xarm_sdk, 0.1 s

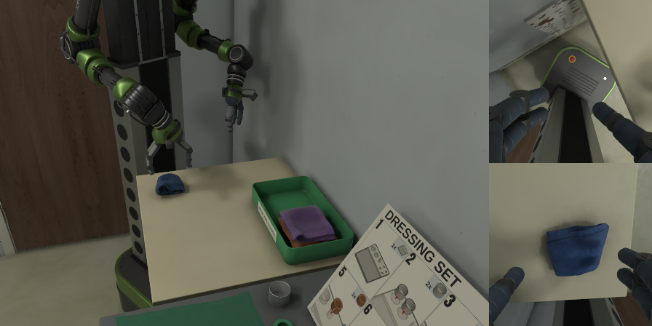R 207 -165 912, 0 0 -100, -51 -86 0, 99, tips 0 -59 146, 12 58 147, -12 58 147. L 171 158 937, 0 0 -100, 42 -91 0, 46, tips 0 32 146, 12 -31 146, -12 -31 147. Base. Camera 1097 -832 1564, -57 65 -50, 74 67 2
right.set_servo_cartesian([206.9, -165.4, 912.0, -179.8, 0.0, -30.3])
right.set_gripper_position(670)
right.move_thumb(0.0, -58.8, 145.9)
right.move_index(11.5, 57.9, 147.0)
right.move_middle(-11.5, 57.6, 147.0)
left.set_servo_cartesian([171.3, 157.9, 936.7, -179.9, 0.2, 24.9])
left.set_gripper_position(312)
left.move_thumb(0.0, 32.4, 145.6)
left.move_index(11.5, -31.1, 146.5)
left.move_middle(-11.5, -30.9, 146.7)
base.move(0.0, 0.0, 0.0)

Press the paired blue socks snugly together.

right.set_servo_cartesian([204.0, -166.8, 901.0, -179.8, -0.1, -30.3])
right.set_gripper_position(672)
right.move_thumb(0.0, -59.1, 145.8)
right.move_index(11.5, 58.2, 147.0)
right.move_middle(-11.5, 58.0, 147.0)
left.set_servo_cartesian([171.4, 157.8, 936.7, -179.9, 0.3, 24.8])
left.set_gripper_position(314)
left.move_index(11.5, -31.2, 146.4)
left.move_middle(-11.5, -31.4, 146.6)
base.move(0.1, 0.2, 0.0)
